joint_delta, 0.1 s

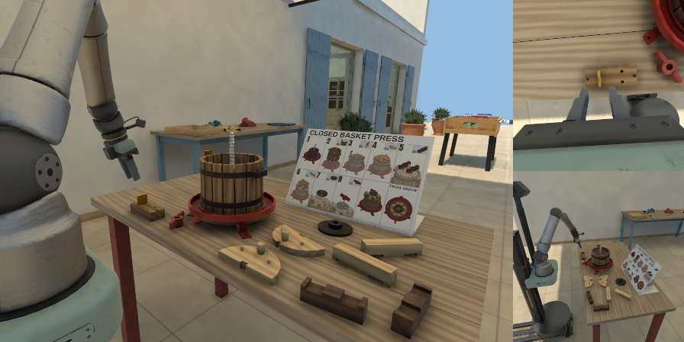R joints -42 30 16 108 -38 38 83, 395 400 133, 30 0 -95, 1 -100 0, 32. Torso joints 461. Base. Camera -27 -483 361, 74 63 -23, 65 -76 1

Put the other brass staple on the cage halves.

R495521486497487482514500
